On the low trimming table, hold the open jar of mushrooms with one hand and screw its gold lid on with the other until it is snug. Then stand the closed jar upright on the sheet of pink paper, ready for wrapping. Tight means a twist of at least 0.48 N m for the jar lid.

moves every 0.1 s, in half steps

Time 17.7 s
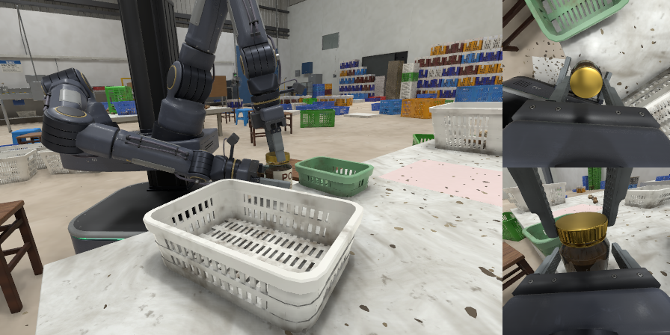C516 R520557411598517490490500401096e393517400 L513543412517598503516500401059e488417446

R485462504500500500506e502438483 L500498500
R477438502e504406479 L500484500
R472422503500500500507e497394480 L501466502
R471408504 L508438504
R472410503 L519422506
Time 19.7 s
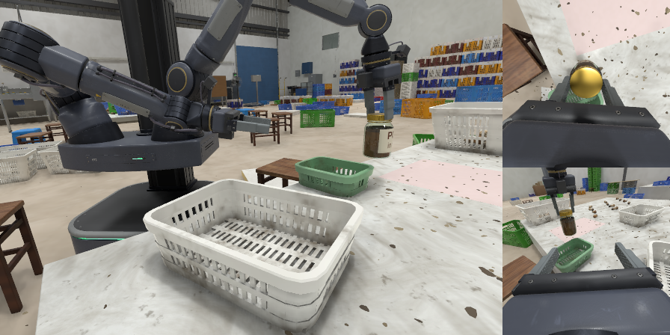C516 R509522413598517490490500401109e386476394 L587523429516599504523500403059e508431442

L604496525499498498500
L608502524
L602512523500498497500
L583536517500498497500
L558560514
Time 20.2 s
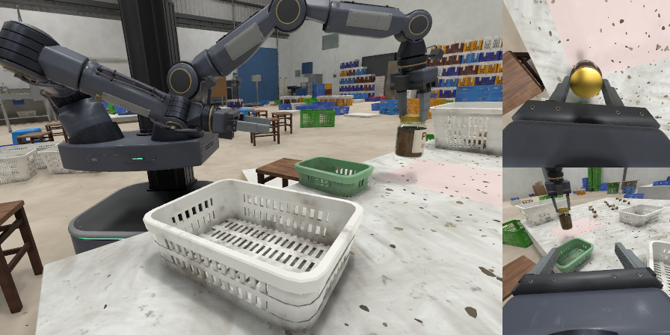C516 R509522413598517490490500401109e386476394 L613527435516599505524501403059e526455442

L530570507
L511562502
L502542499
L498526501
L498512501
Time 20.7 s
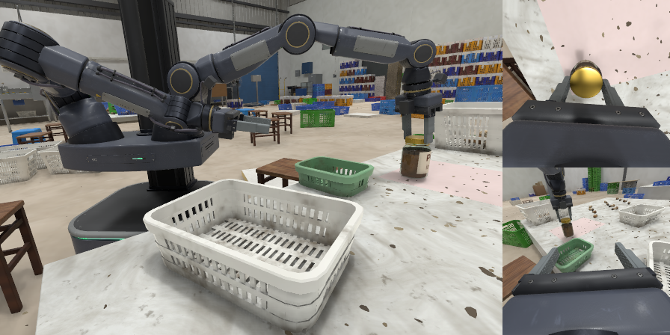C516 R509522413598517490490500401109e386476394 L617542435517599504525500403059e531466443

L498500501
hold
hold
L498498501499500498522
hold
hold
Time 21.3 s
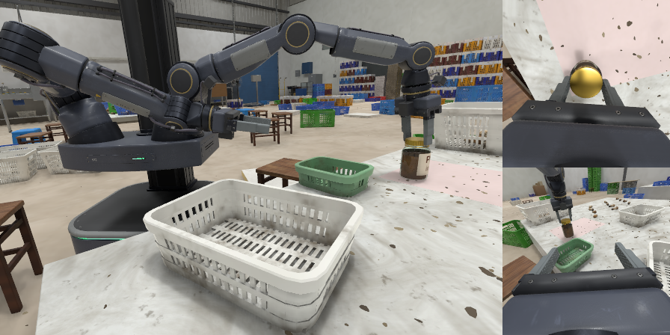C516 R509522413598517490490500401109e386476394 L617543435517598504525500403059e531466443

hold
hold
hold
hold
hold
L498486501500500500503
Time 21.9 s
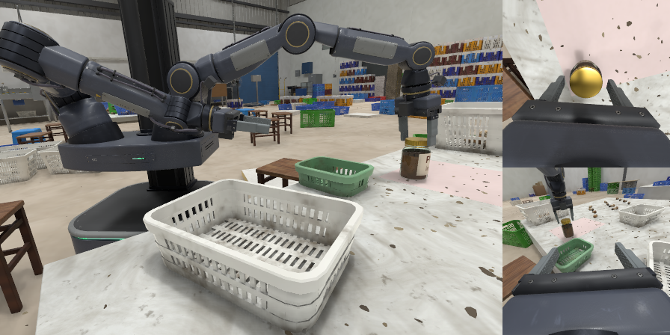C516 R509522412598517490490500401109e386476394 L617543435517598504525500403081e531466443

L498466501
L485444504500500500506
L465430506
L444428509500500500506
L428442511
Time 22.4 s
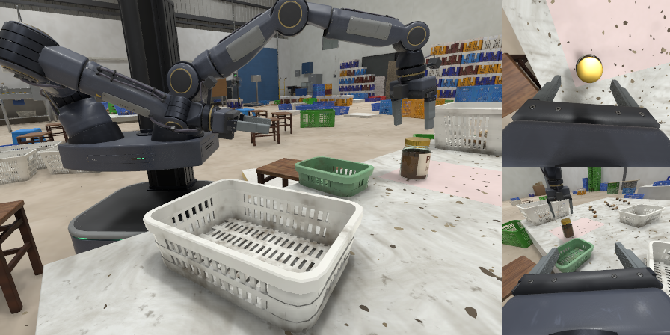C516 R509522413598517490490500401109e386476394 L611530436517598504525500403096e525452443

L426460511
L440472510
L462484506
L482492503
L494496502500500500503
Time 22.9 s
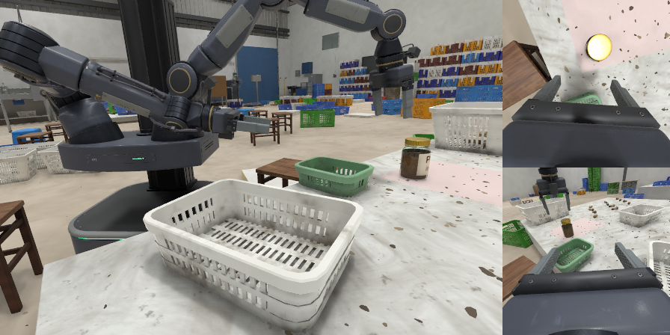C516 R509522413598517490490500401109e386476394 L598523438517598504525500403096e515438445

hold
hold
hold
hold
hold
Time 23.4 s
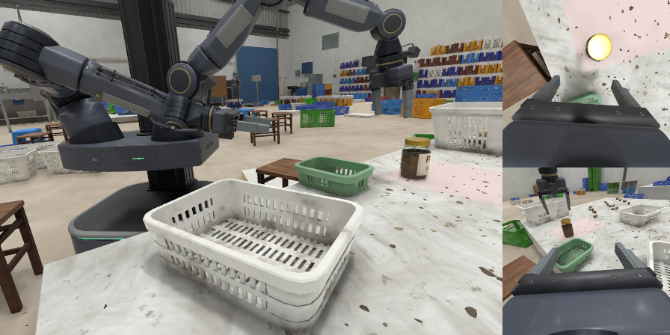C516 R509522413598517490490500401109e386476394 L598523438517598504525500403099e515437445

hold
hold
hold
hold
hold
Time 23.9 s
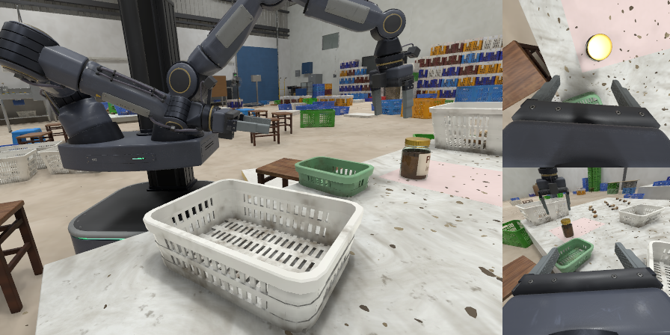C516 R509522413598517490490500401109e386476394 L598523438517598504525500403099e515437445

done
